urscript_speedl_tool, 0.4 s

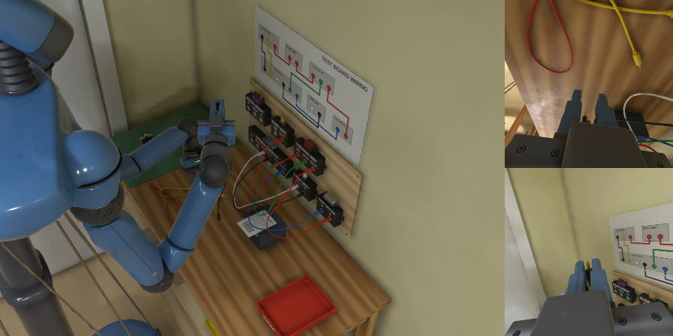R -91 856 1180, 0 -20 98, 100 0 0, 10. L -180 1318 1333, 14 96 -26, 88 0 48, 22. Base. Camera 1437, 0 68 73, 100 0 0

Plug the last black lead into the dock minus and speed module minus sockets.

speedl(in_tool([-0.030, -0.012, 0.002, -0.01, -0.70, 0.01]), a=5) # right
rq_move(255) # right
speedl(in_tool([-0.034, -0.013, 0.014, -0.02, -0.44, -0.04]), a=5) # left
rq_move(194) # left
set_base([0.000, 0.000, 0.000])
